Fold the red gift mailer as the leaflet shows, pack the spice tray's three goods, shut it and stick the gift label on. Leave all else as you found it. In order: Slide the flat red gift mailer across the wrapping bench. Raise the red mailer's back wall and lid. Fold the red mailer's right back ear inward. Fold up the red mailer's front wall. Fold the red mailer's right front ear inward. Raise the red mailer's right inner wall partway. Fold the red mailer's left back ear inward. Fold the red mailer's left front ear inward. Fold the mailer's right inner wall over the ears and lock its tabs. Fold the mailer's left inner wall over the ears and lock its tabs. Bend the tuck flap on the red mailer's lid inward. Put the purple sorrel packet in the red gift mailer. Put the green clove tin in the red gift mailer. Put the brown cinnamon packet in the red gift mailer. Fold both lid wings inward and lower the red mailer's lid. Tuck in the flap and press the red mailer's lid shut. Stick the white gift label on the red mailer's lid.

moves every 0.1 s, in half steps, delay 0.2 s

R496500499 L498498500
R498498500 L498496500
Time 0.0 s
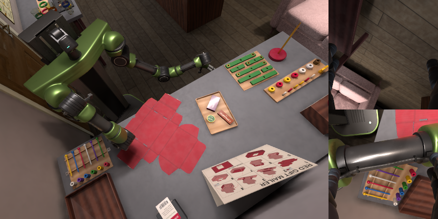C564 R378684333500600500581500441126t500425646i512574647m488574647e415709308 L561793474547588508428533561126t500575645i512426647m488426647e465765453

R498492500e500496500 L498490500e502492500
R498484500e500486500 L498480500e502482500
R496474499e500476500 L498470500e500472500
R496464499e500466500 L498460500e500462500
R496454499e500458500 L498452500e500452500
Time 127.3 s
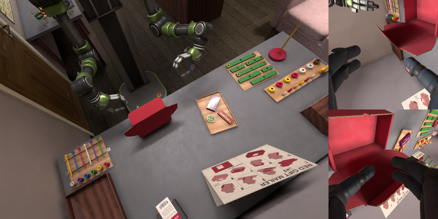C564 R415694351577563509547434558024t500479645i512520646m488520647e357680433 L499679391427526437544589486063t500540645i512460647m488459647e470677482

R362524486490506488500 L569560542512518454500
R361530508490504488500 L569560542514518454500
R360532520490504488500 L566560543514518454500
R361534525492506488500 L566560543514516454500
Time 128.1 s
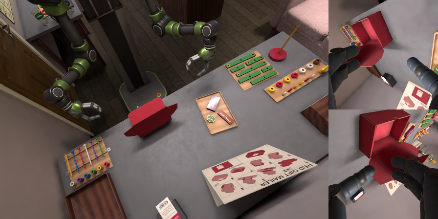C564 R375701346585553500542433561024t500479645i512520646m488520647e352681439 L521698404439567456578561484070t500544645i512457646m488457647e474676481

R418520517495502493500 L566562543512518454500
R446512511497502495500 L566562543512518454500
L566562543512516454500
L567562541512516454500
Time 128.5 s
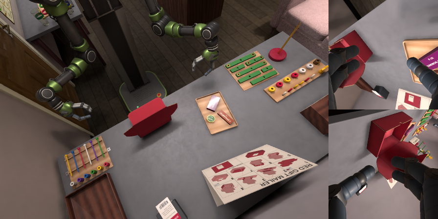C564 R358706348588547496539433563024t500479645i512520646m488520647e351681440 L531708410454582466589541480070t500544645i512457646m488457647e473676482

L565562541512516454500
L561560540514516456500
L555554537511516457500
L548546533510514465500
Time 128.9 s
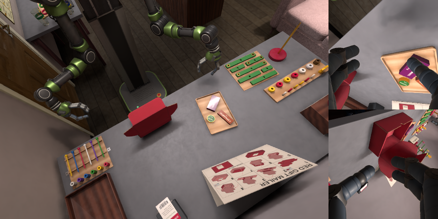C564 R355706349589546495539433563024t500479645i512520646m488520647e350681439 L542718417473593475594520473070t500544645i512457646m488457647e471677484

L537536527508510471500
L525522518
hold
L505504505
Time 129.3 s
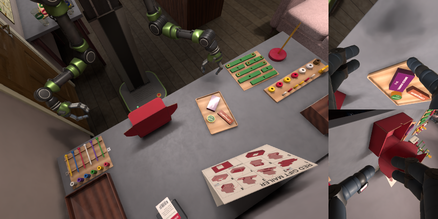C564 R355706349588546495539433563024t500479645i512520646m488520647e350681439 L550726422490598482594504467070t500544645i512457646m488457647e468678486

hold
hold
hold
B501500500
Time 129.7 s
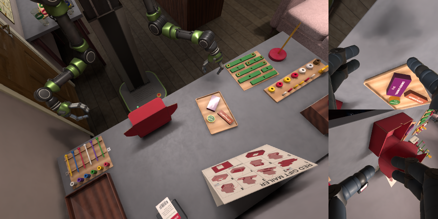C564 R355706349588546495539433563024t500479645i512520646m488520647e350681439 L552728423494598484594500466070t500544645i512457646m488457647e468678487

B507497500
B519491500
B532485500
B543480500
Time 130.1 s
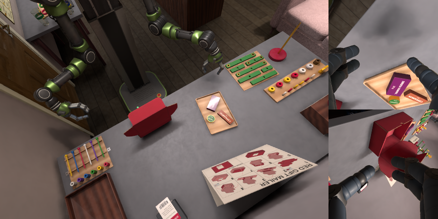C564 R355706348588546495539433563024t500479645i512520646m488520647e350681438 L552728422494598483594500466070t500544645i512457646m488457647e468678486

B550477500
R499504494 B553476500
B550477500
B543480501
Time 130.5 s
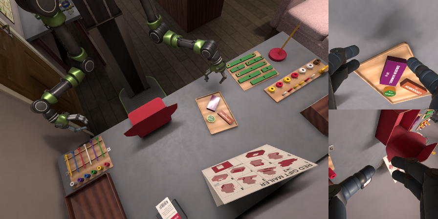C564 R356706327588546495539433563024t500479645i512520646m488520647e351681420 L554728401494598484594500466070t500544645i512457646m488457647e469678468

B532485501
B519491500
hold
hold
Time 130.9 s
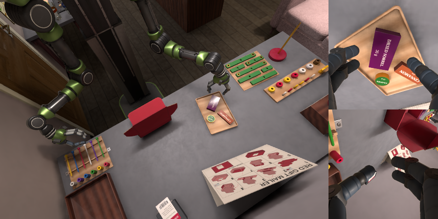C564 R358707308588546496539432563024t500479645i512520646m488520647e353681401 L555728382494599484594500466070t500544645i512457646m488457647e471678448

hold
hold
hold
hold
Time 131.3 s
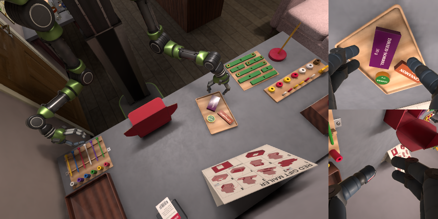C564 R357706309589546495539433563024t500479645i512520646m488520647e353681399 L555728383494598484594500466070t500544645i512457646m488457647e471678447

hold
hold
hold
hold
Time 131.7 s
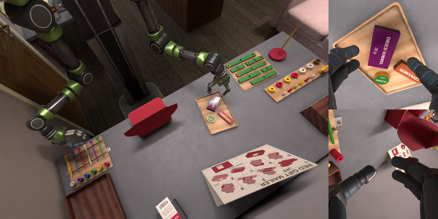C564 R358707308588546496539432563024t500479645i512520646m488520647e353681399 L555728382494599484594500466070t500544645i512457646m488457647e471678446

hold
hold
L492518482
L485538466
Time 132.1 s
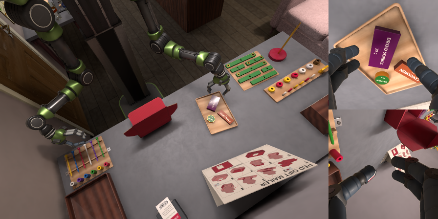C564 R358706308588546495539433563024t500479645i512520646m488520647e353681399 L555728382494598484594500466070t500544645i512457646m488457647e471678446

L481558455
L481570457
L487580468
L490582481
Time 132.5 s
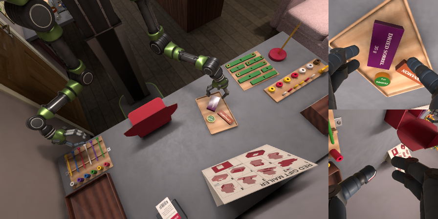C564 R358706308588546495539433563024t500479645i512520646m488520647e353681399 L554734378494599484594500466070t500544645i512457646m488457647e471678445

L495570493
L498552498
L500530500
hold
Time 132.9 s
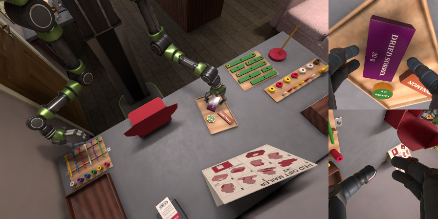C564 R358706308588546495539433563024t500479645i512520646m488520647e353681399 L552746374494599484594500466070t500544645i512457646m488457647e472677443

hold
Lt500495500i500504500m500504500
Li500505500m500505500
Lt500495500i500505500m500505500
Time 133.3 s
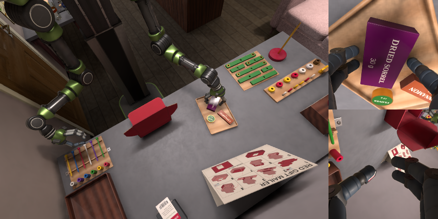C564 R358706308588546495539433563024t500479645i512520646m488520647e353681399 L552748374494599484594500466070t500544645i512457646m488457647e473677442

Lt500495500i500505500m500505500
Lt500495500i500505500m500505500
Lt500495500i500505500m500505500
Lt500500501i500505500m500501500
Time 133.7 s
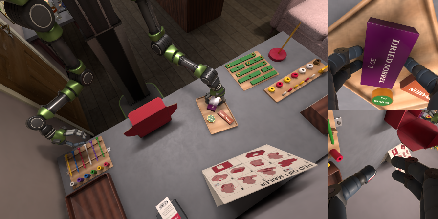C564 R358706308588546495539433563024t500479645i512520646m488520647e353681399 L552748374494599484594500466058t500538645i512463647m488463647e473677442

Lt500501500i500505500
Lt500498500i500501500m500501500
Lt500493499i500502500m500504500
Lt500489498i500504499m500507499
Li500506499
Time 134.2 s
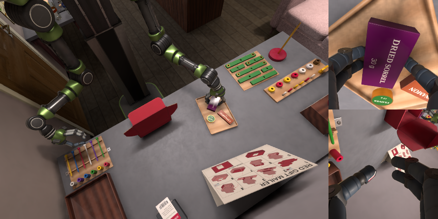C564 R358706308588546495539433563024t500479645i512520646m488520647e353681399 L552748374494599484594500466055t500538646i512467647m488464647e473677442

Lt500490499i500507499m500508499
Lt500491499m500509499
Li500508499
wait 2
L496454501
L489410502500496500500
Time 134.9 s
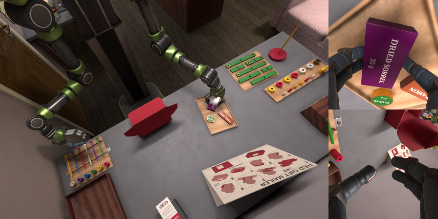C564 R358706308588546495539433563024t500479645i512520646m488520647e353681399 L552748374494599484594500466052t500535645i512467647m488464647e473677442

L465380502500488500500
L433382506500476500500
L396410506500468500500
L372438506500464500500
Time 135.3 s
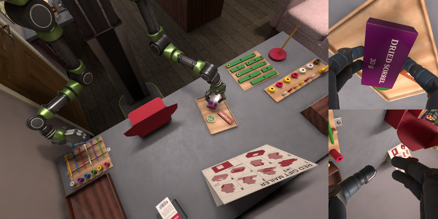C564 R358706308588546495539433563024t500479645i512520646m488520647e353681399 L550737374495599484595500469052t500535645i512467647m488464647e471678444

L355464507500462500500
L349478507500462500500
L346486509500460500500
L346488509500462502500
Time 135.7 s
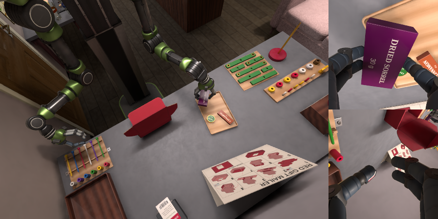C564 R358706308588546495539433563024t500479645i512520646m488520647e353681399 L531727375498599483599500487052t500535645i512467647m488465647e460680451

L346490509500462502500
L344490509500462502500
L345490507500462502500
L346490503500462500500
